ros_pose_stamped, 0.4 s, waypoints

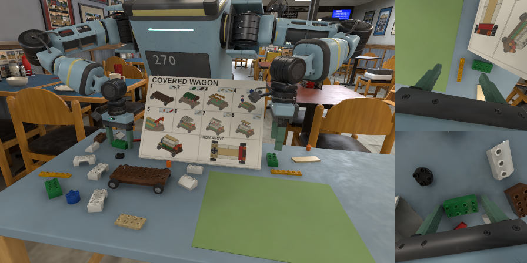R 298 -156 16, -1 0 -100, -6 -100 0, 81. L 287 404 117, 1 0 -100, -99 -16 -1, 81. Base. Camera 982 383 401, -88 -29 -37, -32 95 2
right_pose: {position: {x: 0.2975, y: -0.1557, z: 0.0164}, orientation: {x: 1.000, y: -0.031, z: -0.005, w: 0.000}}
right_gripper: {position: 0.0810}
left_pose: {position: {x: 0.2872, y: 0.4036, z: 0.1169}, orientation: {x: -0.762, y: 0.647, z: -0.003, w: 0.004}}
left_gripper: {position: 0.0810}
base: {forward: 0.0000, left: 0.0000, turn_left: 0.000}

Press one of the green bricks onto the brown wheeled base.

right_pose: {position: {x: 0.2975, y: -0.1555, z: 0.0166}, orientation: {x: 1.000, y: -0.030, z: -0.005, w: 0.000}}
right_gripper: {position: 0.0540}
base: {forward: -0.0002, left: 0.0000, turn_left: 0.000}
